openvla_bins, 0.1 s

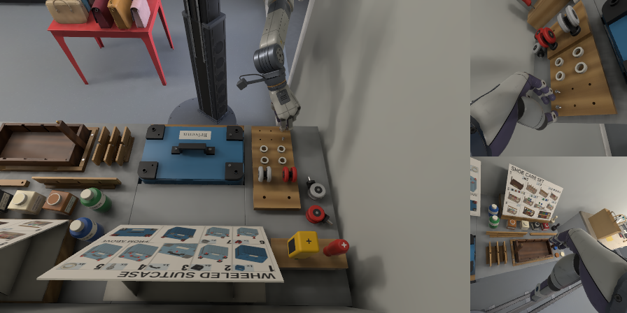R -433 -376 498, -1 49 87, -63 68 -38, 96, tips 15 -12 123, 21 106 124, 4 106 125, -13 107 122, -28 104 102. L 161 -116 826, 17 40 90, -40 -81 44, 19, tips 15 -30 124, 24 -63 125, 7 -64 125, -10 -40 66, -22 -39 59. Base. Camera 723, 1 -49 -87

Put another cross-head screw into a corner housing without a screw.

128 128 128 128 128 128 255 128 128 128 128 128 128 128 128 128 128 128 128 128 128 128 129 128 129 128 128 128 51 128 128 128 128 128 128 128 128 128 128 128 128 128 128 128 128 128 128
